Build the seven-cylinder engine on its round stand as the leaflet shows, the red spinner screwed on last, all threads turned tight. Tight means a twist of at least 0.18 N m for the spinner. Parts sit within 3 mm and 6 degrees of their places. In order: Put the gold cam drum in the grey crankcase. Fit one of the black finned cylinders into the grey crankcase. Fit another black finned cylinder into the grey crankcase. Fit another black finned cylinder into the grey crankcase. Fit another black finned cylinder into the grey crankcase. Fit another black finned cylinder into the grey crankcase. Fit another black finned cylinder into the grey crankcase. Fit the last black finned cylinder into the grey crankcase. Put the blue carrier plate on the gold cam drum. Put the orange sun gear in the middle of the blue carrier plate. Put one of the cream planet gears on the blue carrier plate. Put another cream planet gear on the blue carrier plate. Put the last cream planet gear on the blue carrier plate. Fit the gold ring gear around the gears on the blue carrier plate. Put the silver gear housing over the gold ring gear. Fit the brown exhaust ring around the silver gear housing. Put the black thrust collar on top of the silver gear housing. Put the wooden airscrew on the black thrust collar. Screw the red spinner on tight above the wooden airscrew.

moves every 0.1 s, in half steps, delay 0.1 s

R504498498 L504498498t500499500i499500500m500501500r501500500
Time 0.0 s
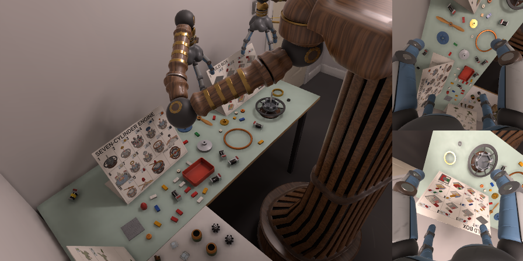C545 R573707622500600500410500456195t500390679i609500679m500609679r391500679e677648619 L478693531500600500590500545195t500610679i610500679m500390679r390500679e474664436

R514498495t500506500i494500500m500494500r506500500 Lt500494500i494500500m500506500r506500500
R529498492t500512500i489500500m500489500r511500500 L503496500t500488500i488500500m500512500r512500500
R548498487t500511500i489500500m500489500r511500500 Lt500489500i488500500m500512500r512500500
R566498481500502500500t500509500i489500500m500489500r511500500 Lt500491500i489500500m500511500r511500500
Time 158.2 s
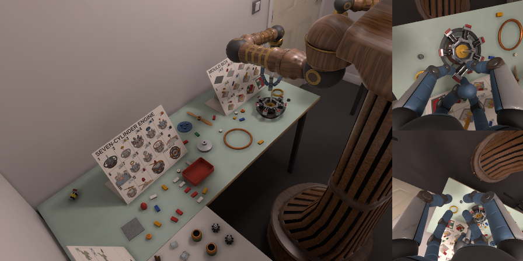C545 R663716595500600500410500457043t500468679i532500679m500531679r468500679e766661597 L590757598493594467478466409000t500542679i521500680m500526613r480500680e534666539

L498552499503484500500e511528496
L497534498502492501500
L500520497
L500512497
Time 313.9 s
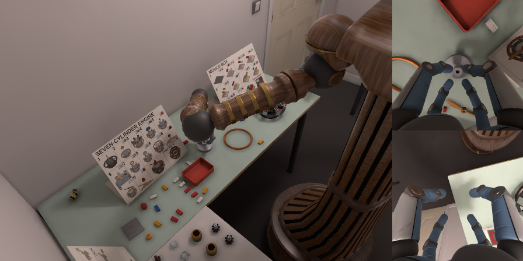C545 R657763614500600500403500524083t500449678i552500679m500551678r448500679e759688591 L487779514500600500429500430040t500530679i529500679m500470679r471500679e488665419

L501518498
L501508498
L501504498
hold
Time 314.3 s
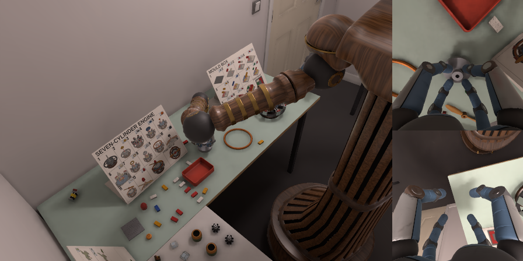C545 R657763614500600500403500524083t500449678i552500679m500551678r448500679e759688591 L487783514500600500429500430040t500530679i529500679m500470679r471500679e489667420

hold
L501498498500498500500
hold
hold
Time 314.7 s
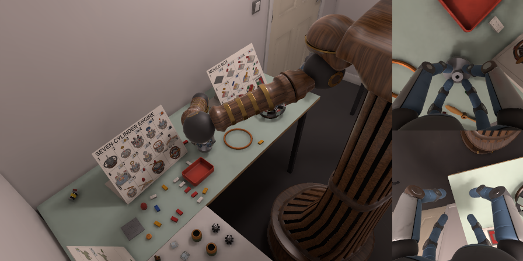C545 R657763614500600500403500524083t500449678i552500679m500551678r448500679e759688591 L487784514500600500429500430040t500530679i529500679m500470679r471500679e489667420

L503498500t500498500i498500500m500502500r503500500
Lt500496500i495500500m500505500r505500500
Lt500496500r505500500
Lt500496500i495500500m500505500r505500500
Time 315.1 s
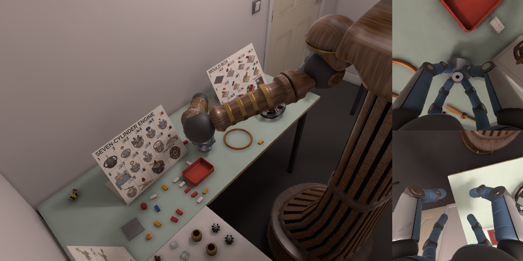C545 R657763614500600500403500524083t500449678i552500679m500551678r448500679e759688591 L487784514500600500429500429033t500526679i526500679m500474679r475500679e489668420

Lt500496500i495500500m500505500r505500500
Lt500496500i495500500m500505500r506500500
Lt500496500i495500500m500505500r506500500
Lt500501500i499500499m500501500r507500499
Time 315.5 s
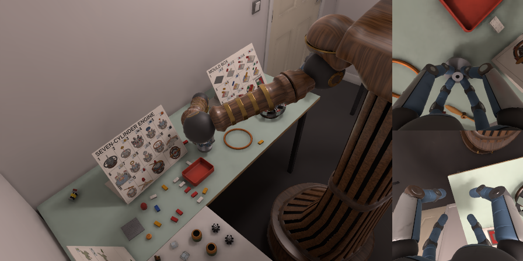C545 R657763614500600500403500524083t500449678i552500679m500551678r448500679e759688591 L487784514500600500429500429026t500523679i523500680m500478679r478500680e489668420

Lt500497498i494500496m500505497r507500496
Lt500492495i486500492m500512493r513500492
Lt500487494i479500489m500519490r518500489
Lt500487494i478500489m500519490r519500489
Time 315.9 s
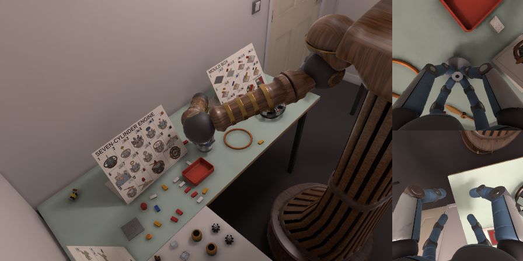C545 R657763614500600500403500524083t500449678i552500679m500551678r448500679e759688591 L487784514500600500429500429023t500522678i523500679m500479678r480500679e489668420

hold
hold
L501488498t500488493m502518490
L501476498
